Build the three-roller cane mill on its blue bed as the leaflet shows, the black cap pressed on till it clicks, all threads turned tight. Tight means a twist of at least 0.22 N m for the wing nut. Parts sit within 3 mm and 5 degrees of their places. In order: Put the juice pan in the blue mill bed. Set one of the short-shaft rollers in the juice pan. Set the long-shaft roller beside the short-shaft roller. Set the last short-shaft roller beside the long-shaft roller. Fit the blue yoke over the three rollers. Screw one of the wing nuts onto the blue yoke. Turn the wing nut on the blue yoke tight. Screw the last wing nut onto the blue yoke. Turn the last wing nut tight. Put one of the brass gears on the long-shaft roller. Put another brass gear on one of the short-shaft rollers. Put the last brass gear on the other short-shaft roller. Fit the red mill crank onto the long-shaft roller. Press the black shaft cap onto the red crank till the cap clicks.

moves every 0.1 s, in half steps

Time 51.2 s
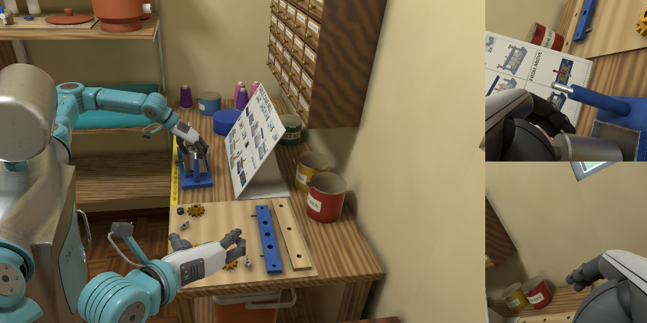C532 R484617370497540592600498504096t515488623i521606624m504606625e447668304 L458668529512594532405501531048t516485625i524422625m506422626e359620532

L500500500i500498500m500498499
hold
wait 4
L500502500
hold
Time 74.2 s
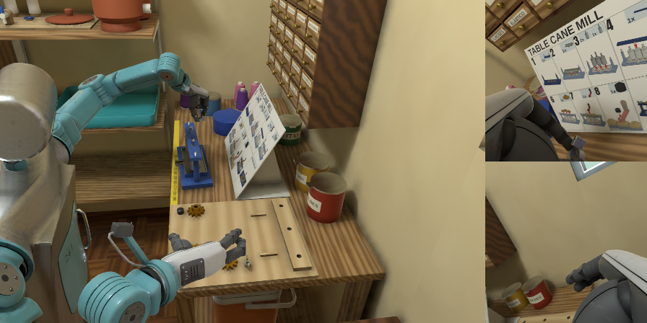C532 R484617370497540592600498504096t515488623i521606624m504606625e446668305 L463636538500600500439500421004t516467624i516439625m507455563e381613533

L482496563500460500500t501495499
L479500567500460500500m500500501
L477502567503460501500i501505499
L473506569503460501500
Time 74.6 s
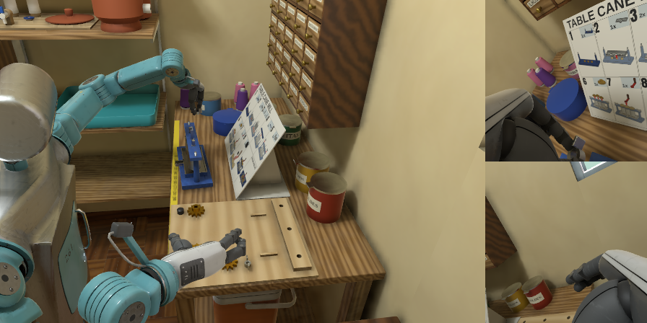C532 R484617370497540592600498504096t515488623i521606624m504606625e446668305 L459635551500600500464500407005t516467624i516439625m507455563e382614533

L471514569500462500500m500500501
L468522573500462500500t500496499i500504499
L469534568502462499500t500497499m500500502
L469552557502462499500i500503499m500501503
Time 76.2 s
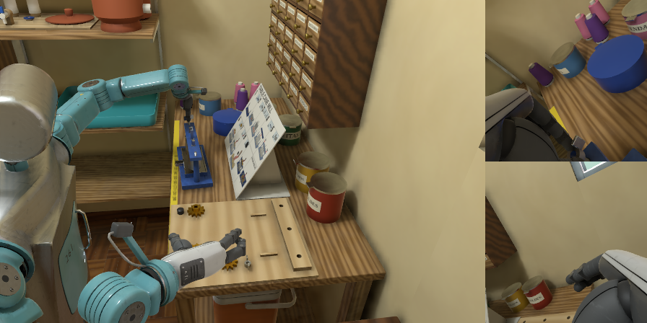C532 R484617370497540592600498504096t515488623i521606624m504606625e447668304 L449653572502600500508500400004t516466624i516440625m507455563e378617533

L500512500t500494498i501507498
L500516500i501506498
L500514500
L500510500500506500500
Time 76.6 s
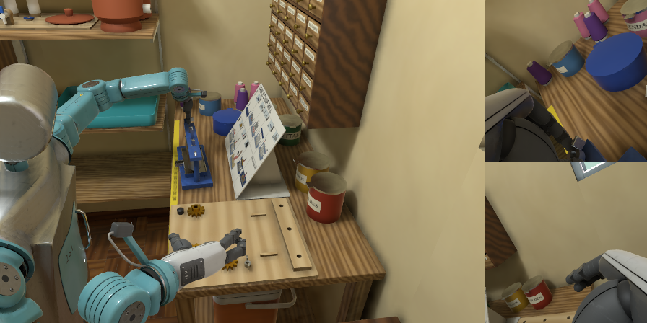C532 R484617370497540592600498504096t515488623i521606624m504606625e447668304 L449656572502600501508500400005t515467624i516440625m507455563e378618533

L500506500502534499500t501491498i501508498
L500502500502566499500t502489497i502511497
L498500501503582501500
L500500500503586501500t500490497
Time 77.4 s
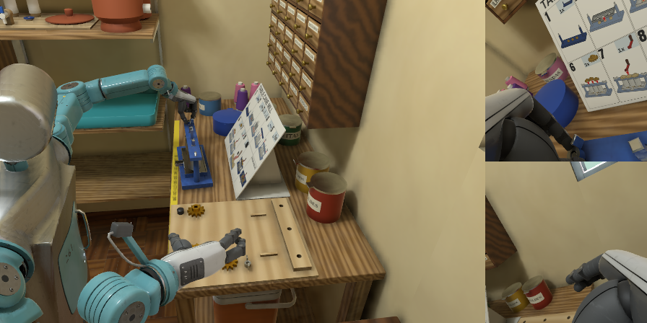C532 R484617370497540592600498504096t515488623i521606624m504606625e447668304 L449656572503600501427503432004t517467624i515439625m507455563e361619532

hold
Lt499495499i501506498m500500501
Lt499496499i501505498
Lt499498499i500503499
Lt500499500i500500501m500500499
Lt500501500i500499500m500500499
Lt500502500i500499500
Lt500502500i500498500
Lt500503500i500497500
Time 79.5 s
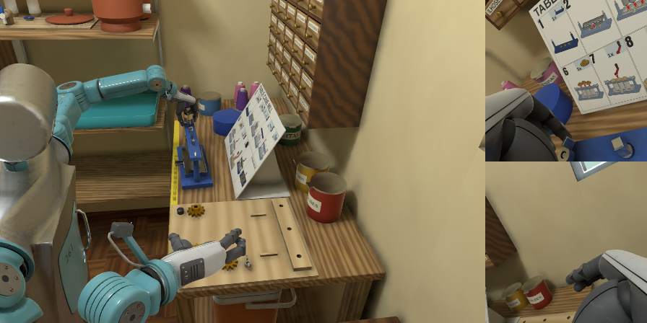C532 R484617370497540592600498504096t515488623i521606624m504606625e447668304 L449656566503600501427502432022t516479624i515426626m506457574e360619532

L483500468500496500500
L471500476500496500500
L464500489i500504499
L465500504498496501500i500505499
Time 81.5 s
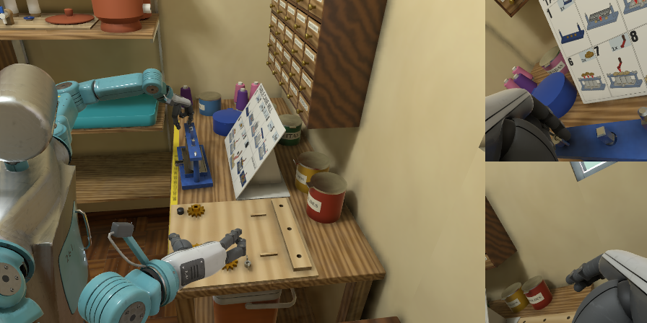C532 R484617370497540592600498504096t515488623i521606624m504606625e447668304 L445656562502600501436503423024t515479624i515422626m506457574e356619531

L466500518498496501500i501508499e475506496
L474502530498494501500i500506499e485508499
L490502537500494500500
L504502541
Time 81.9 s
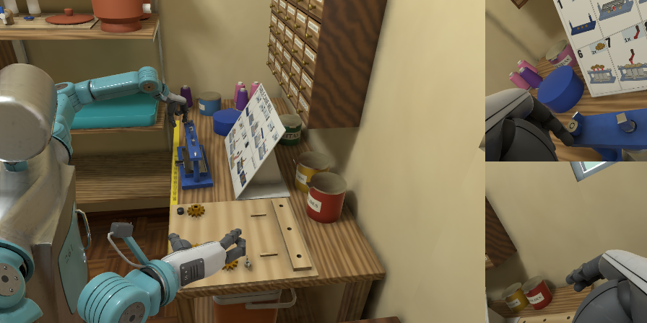C532 R484617370497540592600498504096t515488623i521606624m504606625e447668304 L441656567503600501438502421019t515479624i516433625m506457574e353620531

L517502536500496500500i499498500
L530502526500494500500i499496501
L537502510i499494501
L538502493500496500500i499493501
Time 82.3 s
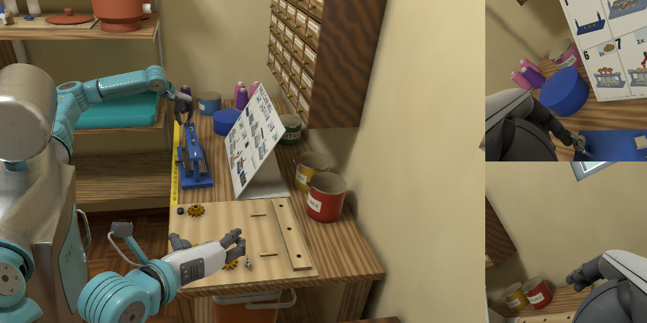C532 R484617370497540592600498504096t515488623i521606624m504606625e447668305 L445656572502600501441502420020t516479624i515431625m506457574e360619532

L533500480500496500500
L524500471500496500500i499496500
L511500464i500498500
L497500461500498500500
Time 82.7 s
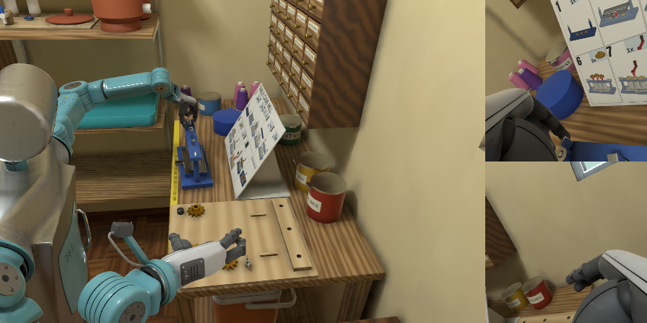C532 R484617370497540592600498504096t515488623i521606624m504606625e447668304 L450656567502600501443502418023t516479624i514424625m506457574e363619533

L482500466500496500500i501502500
L471500476500496500500i501504500
L465500491500496500500i501506500
L463500504498496501500i501507500
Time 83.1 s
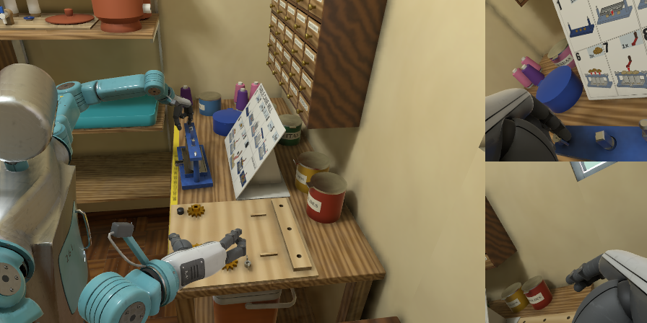C532 R484617370497540592600498504096t515488623i521606624m504606625e447668304 L445656562503600501445503416023t515479624i516424626m506457574e358619532

L467500520498496501500i500507499
L475500532500496500500i500506499
L488502538501494502500i499503499
L503502539i499499500
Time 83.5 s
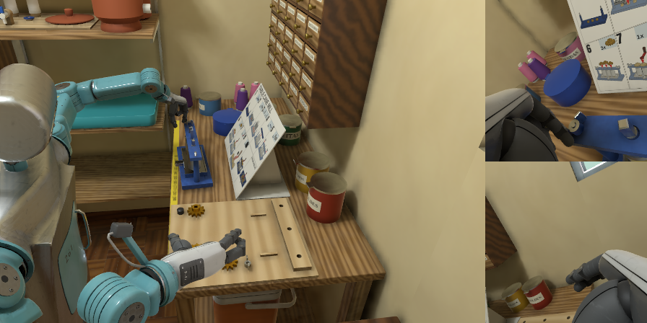C532 R484617370497540592600498504096t515488623i521606624m504606625e447668304 L441656567502600501447502415019t515479624i516433624m506457574e355619531

L518502534500496500500i498496501
L530502526500496500500i498495501
L537502510500496500500i498494501
L540502494500496500500i499494500
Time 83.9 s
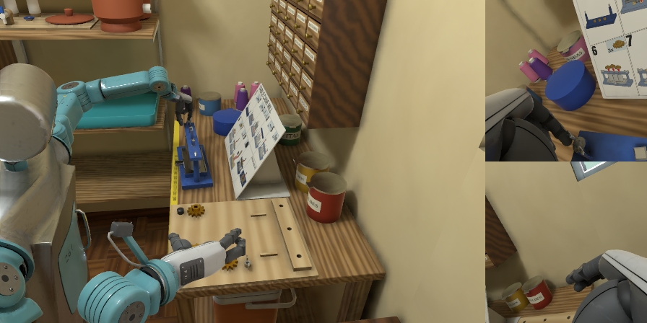C532 R484617370497540592600498504096t515488623i521606624m504606625e447668304 L447656571502600501450502413021t516479624i514429625m506457574e362619533

L533500480500496500500i500495500
L523500469500496500500
L510500463
L498500463500496500500i501501500
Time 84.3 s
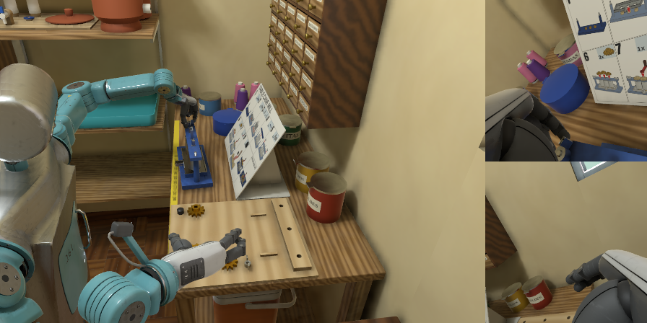C532 R484617370497540592600498504096t515488623i521606624m504606625e447668304 L451656565502600501452502412024t516479624i514423625m506457574e366619533

L483500468i501503500
L471500476500496500500i501505500
L465500491500496500500i501506500
L463500504500496500500i501507500
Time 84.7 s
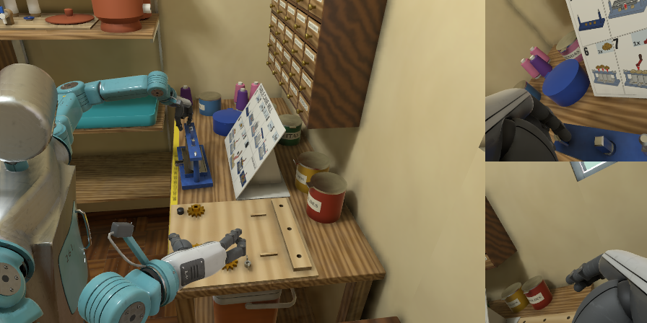C532 R484617370497540592600498504096t515488623i521606624m504606625e447668304 L446656561503600501454502411024t515479624i515424626m506457574e361619532

L467502520498496501500i501507500
L475500532498496501500
L488500538500494500500i499502499
L503502539
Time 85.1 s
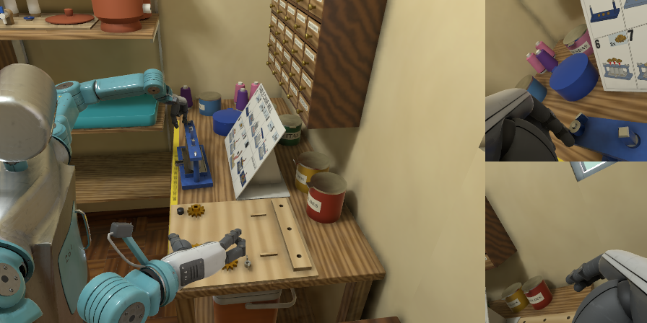C532 R484617370497540592600498504096t515488623i521606624m504606625e447668304 L442656567503600501457502410018t515479624i516434625m506457574e357619532

L518502534500496500500i498496500
L530502526500496500500i498493501
L537502508500496500500i498492501
L535502492500496500500i499493501
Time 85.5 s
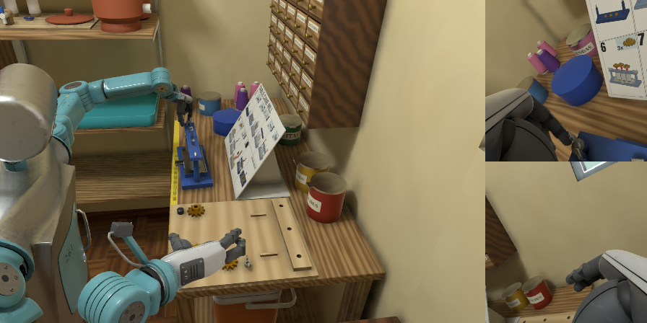C532 R484617370497540592600498504096t515488623i521606624m504606625e447668304 L447657571503600501460502409021t516479624i514429625m506457574e364619533

L527502486t499495500i500505500
L513500494500498500500t499489500i501512500
L504502505t500497500i501504500
L496504512t501496499i502507498m500500498
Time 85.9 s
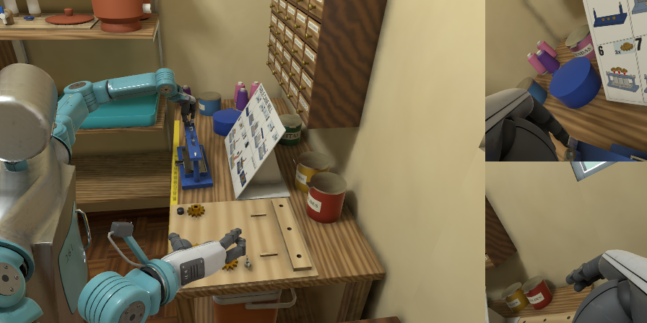C532 R484617370497540592600498504096t515488623i521606624m504606625e447668305 L450657570503600501461502408013t515472624i515432626m506457574e367619533

L494504513t501493497i502510496m500500497
Lt501489496i502511496m500500497
Lt501488497i501512497m500500497
Li501509498m500500497
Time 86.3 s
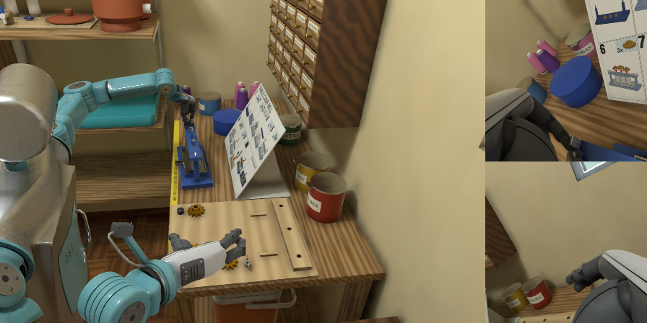C532 R484617370497540592600498504096t515488623i521606624m504606625e447668304 L449657571503600501461502408004t516467622i516439624m506457570e367619533

Lm500500497
L498500501501506502500t500490497i501510497m500500497
L498500501501540502500t500489497i501511497m500500497
L498502501503576501500m500500497
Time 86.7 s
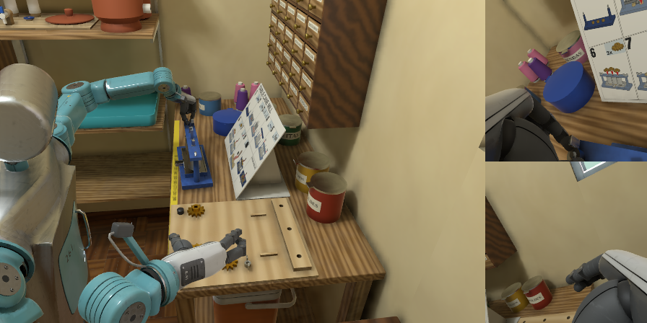C532 R484617370497540592600498504096t515488623i521606624m504606625e447668304 L449657571502600500445501417004t516466623i516439624m507456566e365619533

L498500501502590499500i502512496m500500497
L500502500502586499500
L501502502502580499500
L500502500502578499500m500499498
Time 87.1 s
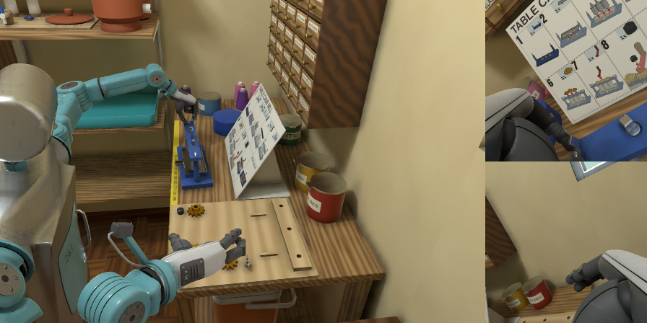C532 R484617370497540592600498504096t515488623i521606624m504606625e447668304 L449657572502600501407502462003t517466623i516439624m507456564e361619532

L500502500502574499500
L502502499503572501500
L502500499503572501500
L501502497501572502500t496489497i502513496
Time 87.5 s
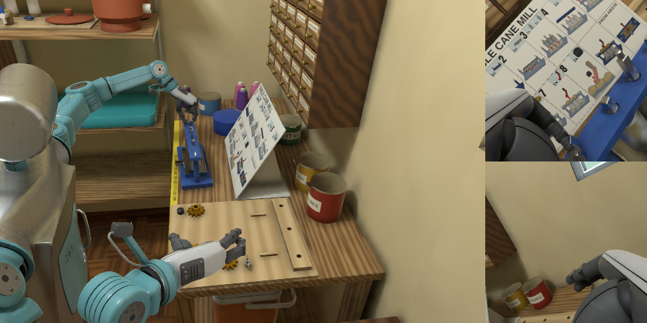C532 R484617370497540592600498504096t515488623i521606624m504606625e447668304 L449657572502600501401502512004t520466623i516439624m507455562e368619533

L499502498500570500500
L501502496503564501500
L501502496503542501500t493490497i503515496
Lt496489496i503514495
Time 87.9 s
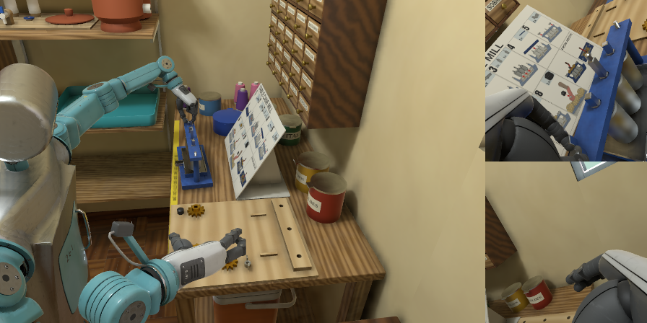C532 R484617370497540592600498504096t515488623i521606624m504606625e447668304 L449657572503600501411502546003t522465623i515439625m507455562e383619533

hold
hold
L499502496499468503500t495489497i502513496m500500501
L498502494498438501500t494496499i501506499m500502503
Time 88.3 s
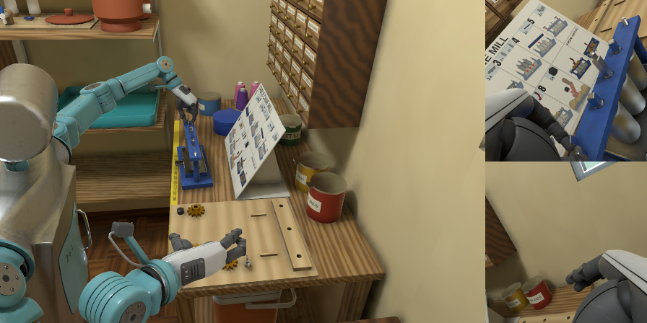C532 R484617370497540592600498504096t515488623i521606624m504606625e447668304 L449657572502600501408502539003t521466623i516440624m507455562e380620533

L498500494499450498500t494505501i500496501m500501507
Lt496508501i499493501m500500510
L502502499500496500500t498509501i500494500
Li500495500
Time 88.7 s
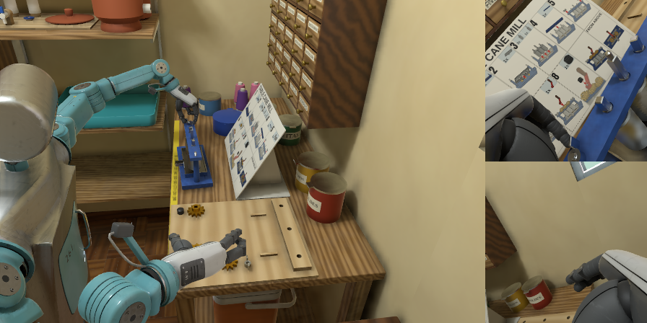C532 R484617370497540592600498504096t515488623i521606624m504606625e447668304 L449657571502600501402502518013t515473624i515433626m507457572e371620533

L498500501t500502500i500499500m499500502
hold
Lt500499500m500500501
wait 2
L500478500t500499500i500502500
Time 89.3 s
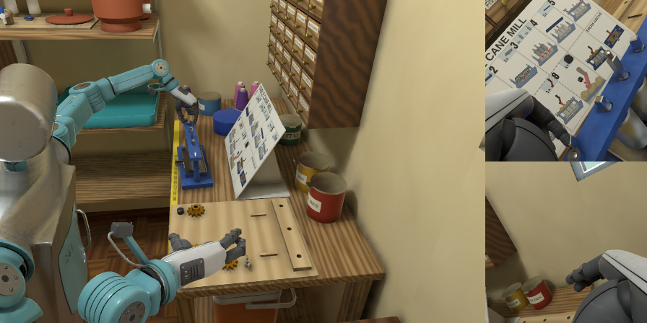C532 R484617370497540592600498504096t515488623i521606624m504606625e447668304 L449657572502600501402502518015t515474625i515432626m506456574e371620533

L501454497t500499500
L506438485502502499500
L510436469502504499500
L520446442505506496500
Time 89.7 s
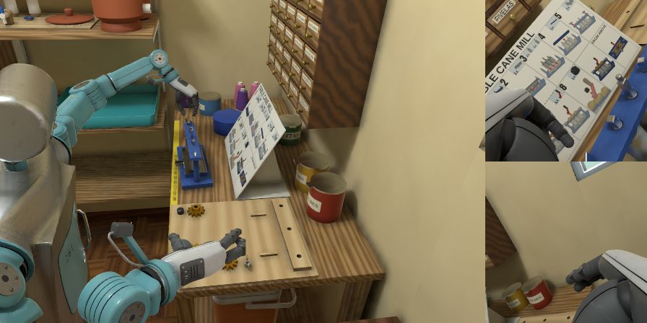C532 R484617370497540592600498504096t515488623i521606624m504606625e447668304 L450646569503600502402503519013t515473625i515433626m507456574e372618533

L527460419508506493500
L532476402513506489500
L535488393514508487500
L536500390514510485500
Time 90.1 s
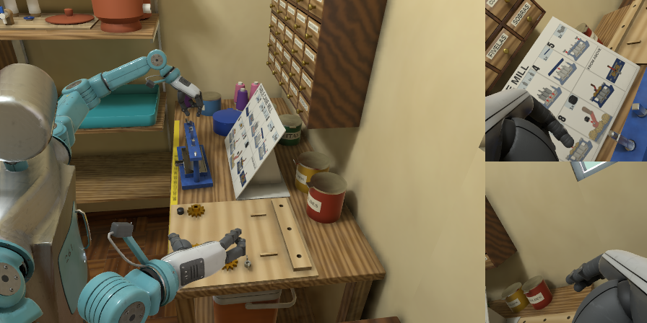C532 R484617370497540592600498504096t515488623i521606624m504606625e447668304 L457640550510599511403507524013t515473625i515433626m507456574e366618533

L536506390511510483500
L536512390509510482500
L536516390507510483500
L537518392503512484500
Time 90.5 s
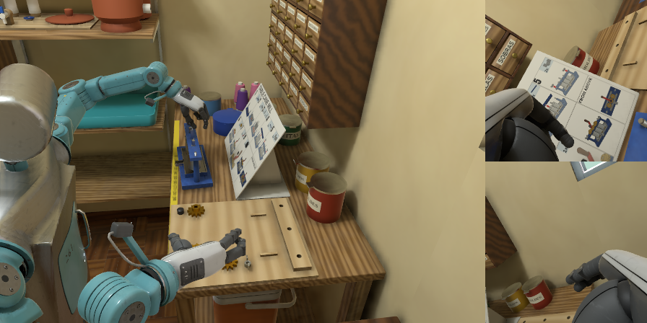C532 R484617370497540592600498504096t515488623i521606624m504606625e447668304 L465642528522596518406516531013t515473625i515433626m507456574e364618533

L537520394502512487500
L535522395499512490500e539502503
Re496500501 L535524395496514495500e549498502
L536524396494514496500e558496501
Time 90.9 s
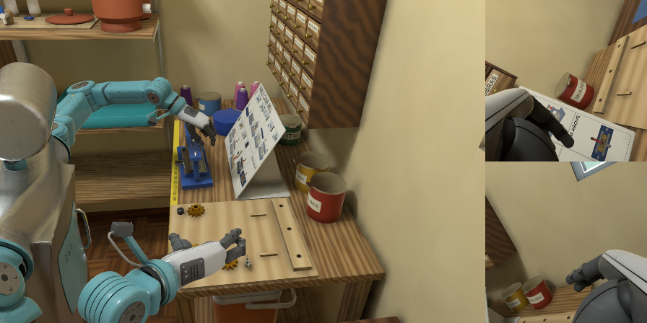C532 R484617370497540592600498504096t515488623i521606624m504606625e446667305 L472646509530594516410522538013t515473625i515433626m507456574e371619533

L539526398493512498500e563504499
L539528398493512498500
L536528396494512500500
L536530396494512502500
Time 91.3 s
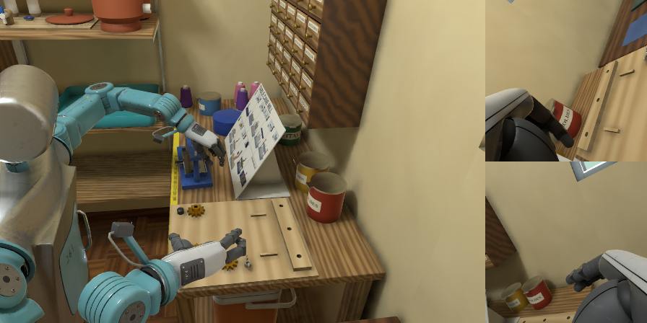C532 R484617370497540592600498504096t515488623i521606624m504606625e447668304 L481652484532594508415525546013t515473625i515433626m507456574e386620532

L539532398493512505500
L540532397493512509500
L539532398494512515500
L539532398496510518500
